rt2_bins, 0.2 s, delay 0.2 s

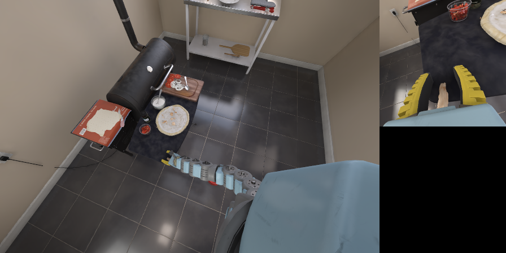R 469 -185 753, 79 -11 -61, -14 -99 0, 51. Base. Camera 239 -58 1696, 13 -40 -91, -95 -31 0

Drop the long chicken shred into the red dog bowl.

0 116 133 129 128 127 121 124 128 128 128
